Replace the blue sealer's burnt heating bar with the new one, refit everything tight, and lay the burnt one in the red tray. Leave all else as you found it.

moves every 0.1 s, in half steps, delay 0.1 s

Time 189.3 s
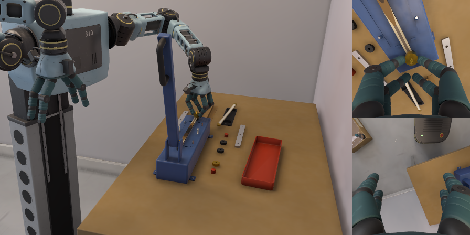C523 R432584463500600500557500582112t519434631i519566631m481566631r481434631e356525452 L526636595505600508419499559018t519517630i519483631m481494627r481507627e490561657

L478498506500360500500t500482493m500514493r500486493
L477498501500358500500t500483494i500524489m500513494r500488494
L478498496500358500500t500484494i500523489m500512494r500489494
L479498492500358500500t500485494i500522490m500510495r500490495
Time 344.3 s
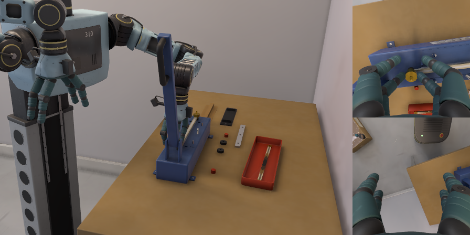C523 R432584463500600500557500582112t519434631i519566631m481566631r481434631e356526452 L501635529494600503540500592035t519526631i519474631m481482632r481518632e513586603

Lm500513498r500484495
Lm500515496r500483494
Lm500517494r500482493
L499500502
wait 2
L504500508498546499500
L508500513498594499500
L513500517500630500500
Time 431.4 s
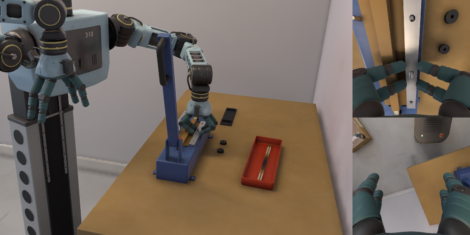C523 R432584463500600500557500582112t519434631i519566631m481566631r481434631e356526452 L522643556500600500597500474015t519516609i519485609m481485609r481516609e508580631

L498468506
L495448516
L492432534
L487424562
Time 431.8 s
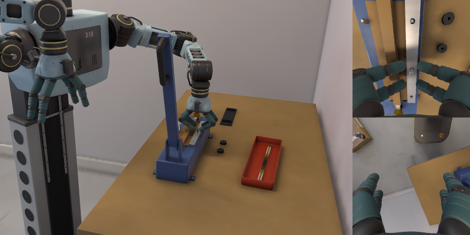C523 R432584463500600500557500582112t519434631i519566631m481566631r481434631e356526452 L522639557500600500597500474015t519516609i519484609m481484609r481516609e508578632

L483432587
L478452611
L475472625
L472488633
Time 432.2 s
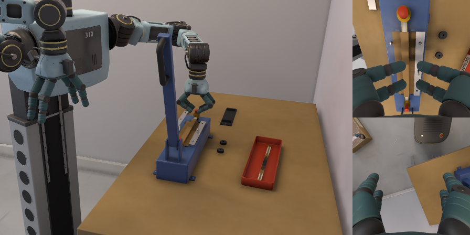C523 R432584463500600500557500583112t519434631i519566631m481566631r481434631e356526452 L520627570501600500597499474015t519516609i519484609m481484609r481516609e502570645

L472496636
L471498638
L474500637e370420559
L472504636
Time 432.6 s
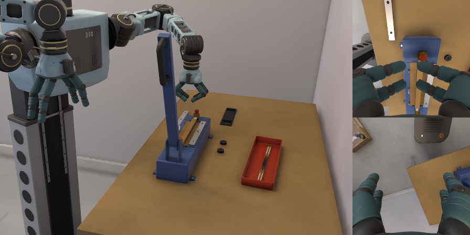C523 R432584463500600500557500582112t519434631i519566631m481566631r481434631e356526452 L515626594500600499597500474015t519516609i519484609m481484609r481516609e483554661

L474516630
L475536618
L478562601
L484588575
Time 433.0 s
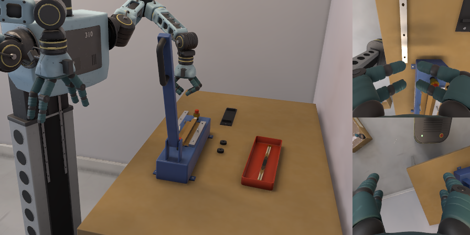C523 R432584463500600500557500582112t519434631i519566631m481566631r481434631e356526452 L511629616500600499597500474016t519516609i519484609m481484609r481516609e462543667

L491606550e524514501
L496614526e550532499
L497606510
L498584503
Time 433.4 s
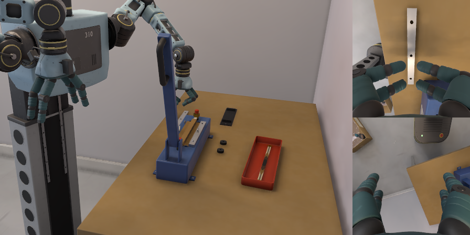C523 R432584463500600500557500582112t519434631i519566631m481566631r481434631e356526452 L509646627499600499597500474016t519516609i519484609m481484609r481516609e463544667

L498554499
L498526499
hold
hold
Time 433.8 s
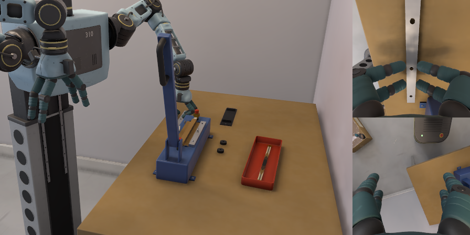C523 R432584463500600500557500582112t519434631i519566631m481566631r481434631e356526452 L509658627499600500597501474016t519516609i519484609m481484609r481516609e471549666

hold
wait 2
L497502500
L498506499
L498510499500502500500
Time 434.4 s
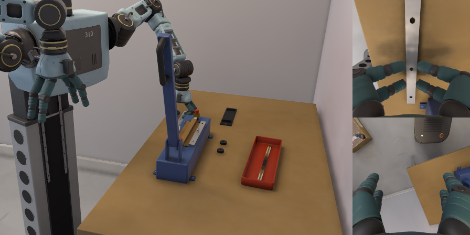C523 R432584463500600500557500582112t519434631i519566631m481566631r481434631e356526452 L509658627500600500597500474016t519516609i519484609m481484609r481516609e471549666

L500512500
L499512502
L497512500
hold
